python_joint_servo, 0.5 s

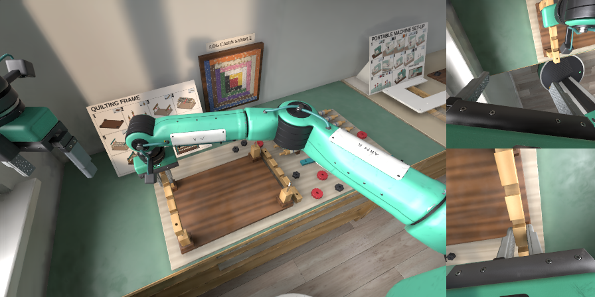R joints 92 5 -89 59 -88 92 74, 704 28 162, -1 0 -100, 33 94 0, 21. L joints 120 28 -95 68 111 -107 -3, 664 198 426, 0 0 -100, -71 -71 0, 110. Torso joints 581. Base. Camera 296 112 709, 52 -42 -75, -67 -74 -5
right.servo_j([1.613, 0.083, -1.554, 1.037, -1.544, 1.611, 1.297])
right.gripper.move(0.021)
left.servo_j([2.091, 0.487, -1.666, 1.195, 1.942, -1.872, -0.046])
left.gripper.move(0.110)
torso.move(0.581)
base.move(0.000, 0.000, 0.000)

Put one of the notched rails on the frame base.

right.servo_j([1.597, 0.083, -1.561, 1.040, -1.552, 1.595, 1.298])
right.gripper.move(0.000)
